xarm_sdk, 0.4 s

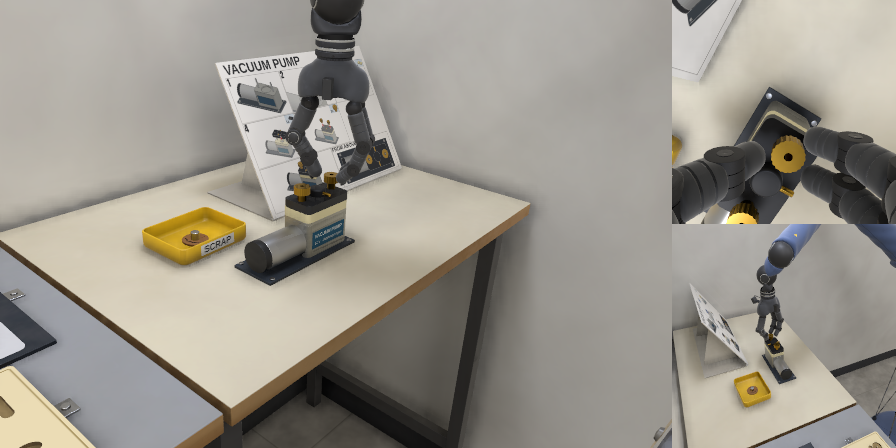R 806 -155 132, 0 0 -100, -72 -70 0, 26, tips 0 -25 176, 15 24 178, -15 24 178. Base. Camera 71 351 444, 74 -53 -42, -56 -83 5
arm.set_servo_cartesian([806.0, -155.1, 132.5, 179.8, -0.1, -45.9])
arm.set_gripper_position(147)
arm.move_thumb(0.0, -25.2, 176.3)
arm.move_index(15.2, 23.5, 177.8)
arm.move_middle(-15.2, 23.8, 178.1)
base.move(0.0, 0.0, 0.0)

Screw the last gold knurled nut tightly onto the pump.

arm.set_servo_cartesian([803.4, -154.2, 132.2, 179.7, 0.1, 0.0])
arm.set_gripper_position(148)
arm.move_thumb(0.0, -25.1, 176.3)
arm.move_index(15.2, 23.2, 177.8)
arm.move_middle(-15.2, 23.1, 178.1)
